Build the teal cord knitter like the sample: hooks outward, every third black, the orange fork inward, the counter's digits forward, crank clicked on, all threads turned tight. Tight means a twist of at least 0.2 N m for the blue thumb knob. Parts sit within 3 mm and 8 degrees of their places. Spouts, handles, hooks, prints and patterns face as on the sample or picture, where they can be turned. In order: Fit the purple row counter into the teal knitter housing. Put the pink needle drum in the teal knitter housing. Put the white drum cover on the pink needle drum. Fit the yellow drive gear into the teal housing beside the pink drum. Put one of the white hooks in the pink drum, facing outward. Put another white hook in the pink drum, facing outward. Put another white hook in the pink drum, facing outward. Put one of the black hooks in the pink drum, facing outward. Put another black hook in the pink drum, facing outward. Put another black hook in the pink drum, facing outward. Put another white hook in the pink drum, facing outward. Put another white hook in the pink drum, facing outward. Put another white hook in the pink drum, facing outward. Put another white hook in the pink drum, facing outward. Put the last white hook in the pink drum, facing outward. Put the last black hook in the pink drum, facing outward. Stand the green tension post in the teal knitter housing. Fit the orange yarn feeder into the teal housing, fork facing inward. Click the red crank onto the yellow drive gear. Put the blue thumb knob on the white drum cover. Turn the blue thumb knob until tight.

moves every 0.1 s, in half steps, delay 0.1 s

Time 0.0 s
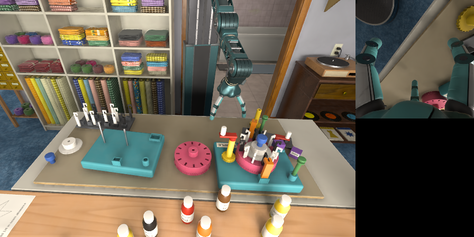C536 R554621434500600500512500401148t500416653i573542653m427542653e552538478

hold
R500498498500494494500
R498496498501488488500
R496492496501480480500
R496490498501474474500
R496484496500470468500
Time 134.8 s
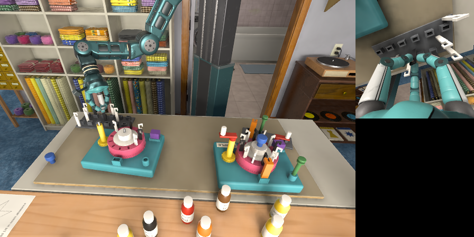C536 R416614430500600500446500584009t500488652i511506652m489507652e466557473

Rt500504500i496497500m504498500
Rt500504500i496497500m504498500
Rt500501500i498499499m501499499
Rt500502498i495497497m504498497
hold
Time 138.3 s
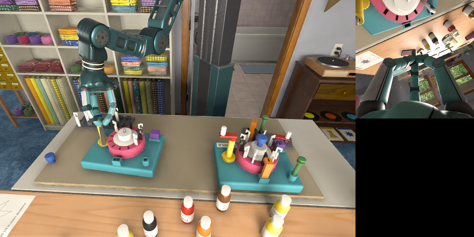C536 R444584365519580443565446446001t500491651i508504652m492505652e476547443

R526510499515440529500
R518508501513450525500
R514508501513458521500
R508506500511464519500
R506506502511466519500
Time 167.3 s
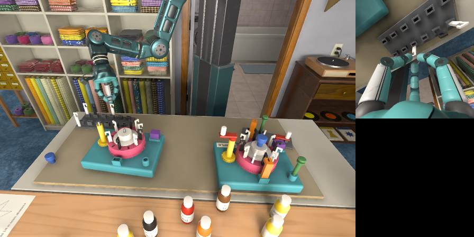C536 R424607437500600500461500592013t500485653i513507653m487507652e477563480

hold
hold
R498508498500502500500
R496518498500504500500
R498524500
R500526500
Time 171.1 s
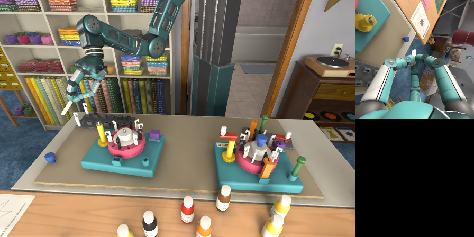C536 R411580394451563440423436495001t500492652i508504652m491505652e473558466

R563482435504418540500
R571486439504416540500
R575492448504416538500
R578496456504416538500
R578500464504418538500
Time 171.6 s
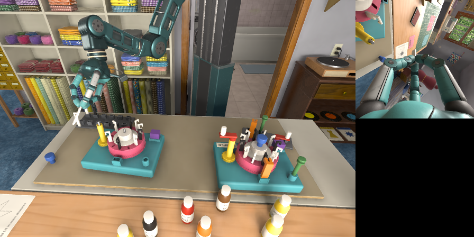C536 R429575376485553417473417452001t500492652i507504652m491505652e474556460

R578502470504418538500
R575506476504418538500
R571510482504418540500
R561512487504420540500
R552514493504422542500
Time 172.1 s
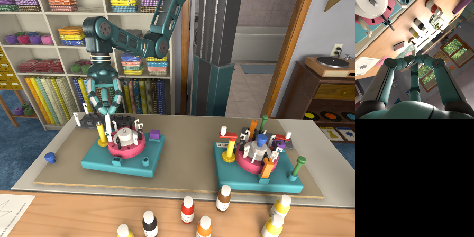C536 R450577369527559424540421453001t500492652i507504652m491505652e477554454

R542516496502428540500
R532514498502436536500
R524512499502446532500
R516512501503454528500
R510512501503460526500
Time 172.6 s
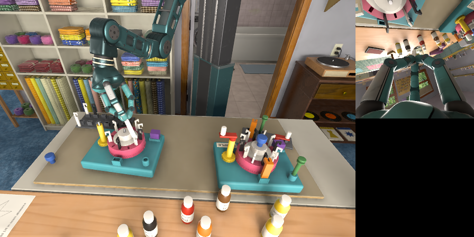C536 R460581368544574449582444491001t500492652i507504652m491505652e480553449

R506510500503466524500
R506510500503468524500
R504510500503468522500
R502510500503468522500
R500508500503470522500
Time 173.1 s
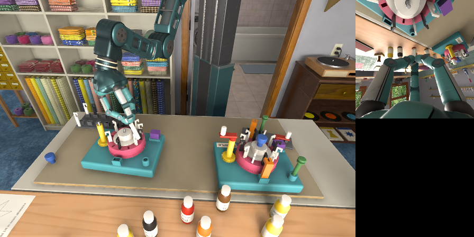C536 R462584369541585465591463518001t500492652i507504652m491505652e483552447

R498508500505470522500
R496510500505468524500
R494510500507464528500
R492512500508460532500
R490512498510454535500
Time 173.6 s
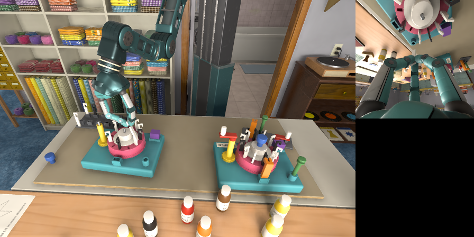C536 R461587369529594480588482544001t500492652i507504652m491505652e485552445

R488514499514452537500
R486518499514456535500
R488524499513466529500
R492526502507478520500
R496526502
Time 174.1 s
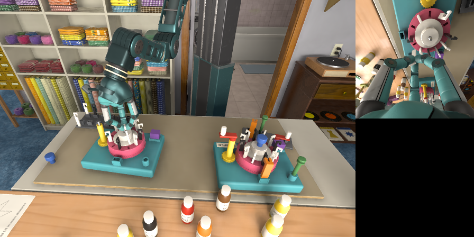C536 R457591369504600498568499574001t500492652i507504652m491505652e488551443

R498518502500498502500
R500510502
hold
R500500500
hold
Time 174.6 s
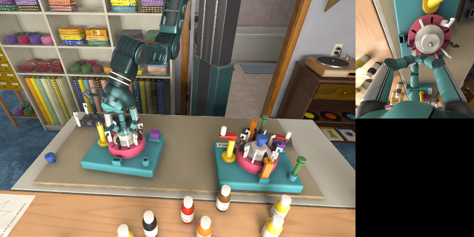C536 R457595370500600500564501577001t500492652i507504652m491505652e489553444

hold
R500504500502500500500
R500508500502500502500
R500512500
R500512500
R500512500
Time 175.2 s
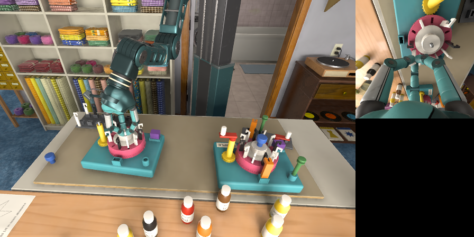C536 R456597369499600500564501577001t500492652i507504652m491505652e490552444

R500510500
R500508500
hold
hold
hold
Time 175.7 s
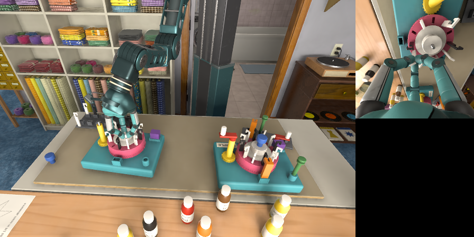C536 R456599369499600500564501577001t500492652i507504652m491505652e490553444

R500508502
R500520502
R500524502
R500520500t500506497i492496495m508495495
R500512500t500502499i497499498m503498498
Rt500499500i501500500m499500500
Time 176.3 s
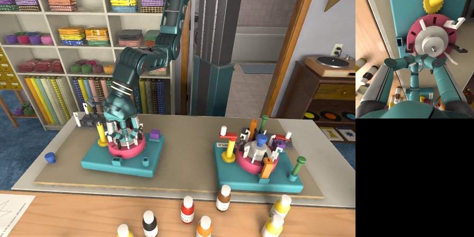C536 R457603370499600500564500577001t500492652i508504652m491505652e490553445

Rt500499500i501501500
Rt500498500i502501500m499501500
Rt500498500i502501500m498501500
Rt500497500i503502500m497502500
Rt500497500
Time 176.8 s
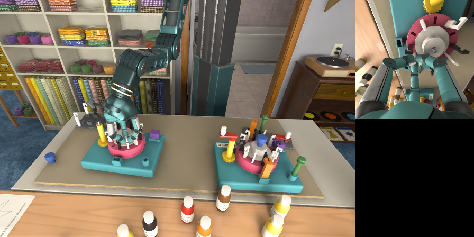C536 R457604370499600500564501577006t500489652i510506652m489506652e490553445

Rm499501500
Rt500498500
hold
hold
R500484500
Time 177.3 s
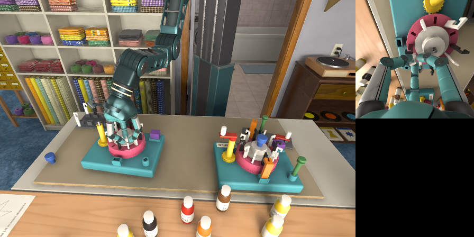C536 R457604370499600500564501577012t500486652i512507652m487507652e490553445

R498468500
R488458503500504500500
R471458511500510500500
R447464521502520498500
R426472530502528498500
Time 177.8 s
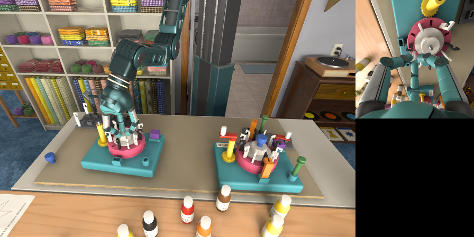C536 R454596370499600500567501574012t500485652i512507652m487507652e489552444

R410478542500534498500
R403484549500536498500
R401492555500538500500
R403496559502538500500
R407500563502538500500
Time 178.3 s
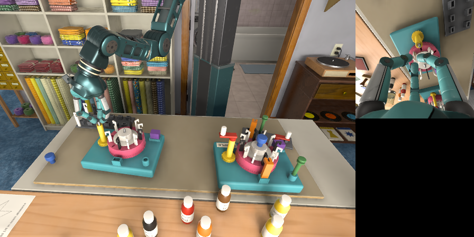C536 R431591381501600501586499551012t500485652i512507652m487507652e479550446

R409504565500538500500
R412510570500536500500
R416510574500536502500
R420516578500536502500
R424522580500536502500
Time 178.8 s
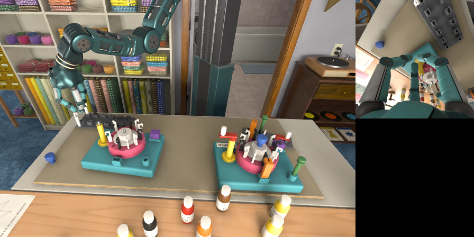C536 R408592399501600500598499520012t500485652i512507652m487507652e468548451

R432530577500534502500
R442536569500530502500
R459542552500522502500
R474544535502514502500
R489538517
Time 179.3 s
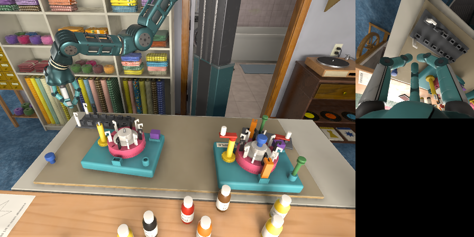C536 R391601418501600500600499492012t500485652i512507652m487507652e461547457

R498528504
R500514500
hold
R500500500
hold
hold
